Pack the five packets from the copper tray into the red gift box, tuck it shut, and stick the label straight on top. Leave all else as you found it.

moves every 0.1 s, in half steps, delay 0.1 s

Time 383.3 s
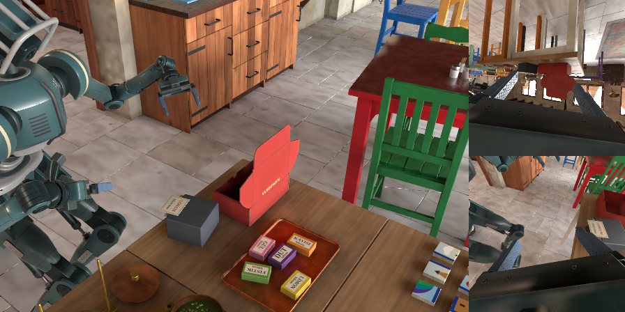C534 R406699496528552581595473484110e327710449 L454709627537547420593487535110e373725684

hold
R500496500 L500496500
R500488500e500488500 L500486500e500488500
R500474500e500472500 L500474500e500472500
R500462500e500460500 L500462500e500460500
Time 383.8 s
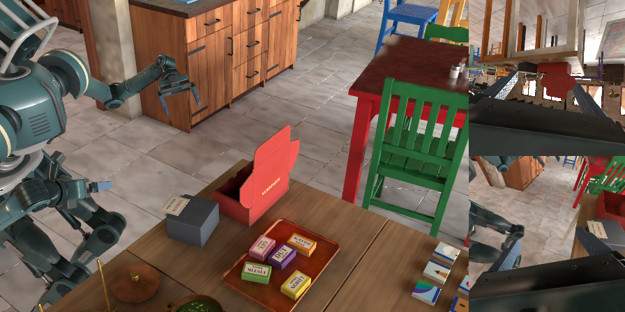C534 R406697496528552581595473484110e327709449 L454707627537547420593487535110e373724684

R500452500e501456498 L500452500e502456501
R500448500e504454498 L500448500e504452501
R500450500e503454500 L500450500e503454503
R500454500e501456498 L500454500e502456501
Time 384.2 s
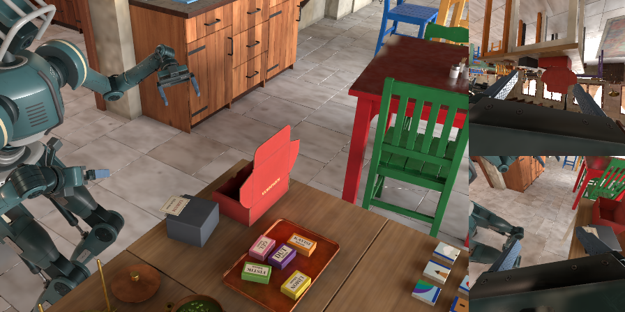C534 R406687496528552580595473484110e327700448 L454697627537547420593487535110e374715684

R500460500e500458500 L500460500e500460500
R500460500e500460500 L500460500e498460499
R500458500e500458500 L500458500e498458499
R500458500e500458500 L500458500e500456500
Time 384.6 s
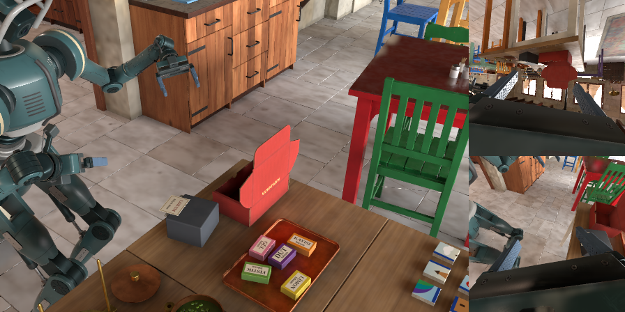C534 R406678496528552580595473484110e328691448 L454688627537547420593487535110e374706684

R500460500e500458500 L500458500e500458500
R500460500e499458502 L500460500e498458499
R500458500e500456500 L500458500e498456499
R500456500e500454500 L500456500e500454500
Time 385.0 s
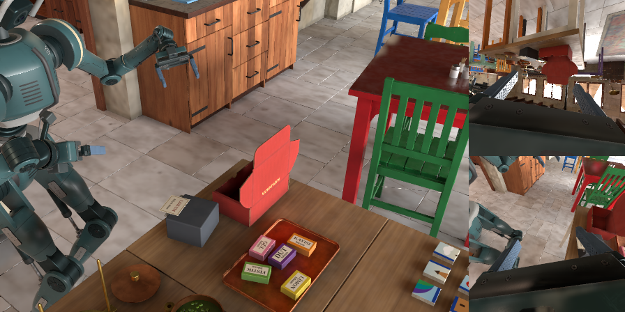C534 R406669496528552581595473484110e327682448 L454679627537547420593487535110e374697684

R500456500e500456500 L500456500e500456500
R500462500e499460502 L500462500e498460499
R500472500e495466503 L500472500e494466498
R500486500e496480502 L500486500e494480498
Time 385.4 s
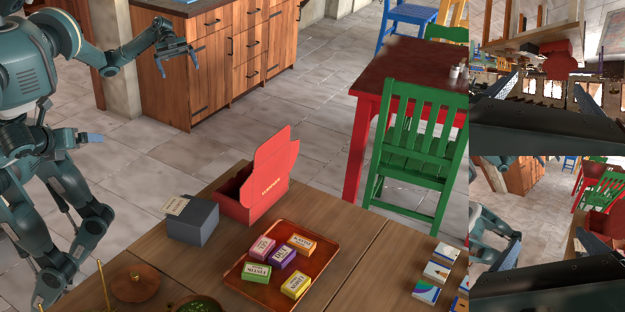C534 R406660496528552581595473484110e327671449 L454670627537547420593487535110e373686684

hold
hold
R500498500
hold
hold
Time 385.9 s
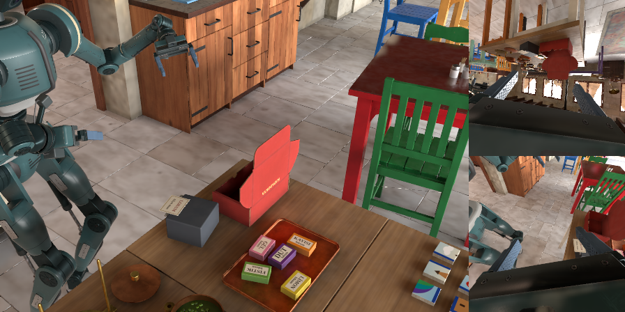C534 R406660496528552581595473484110e327670449 L454669627537547420593487535110e373686684

R502498501
R505496504503500497500
R510492510507500495500e502502501
R514486517512500492500e504500501
R521480522516500490500e506500499
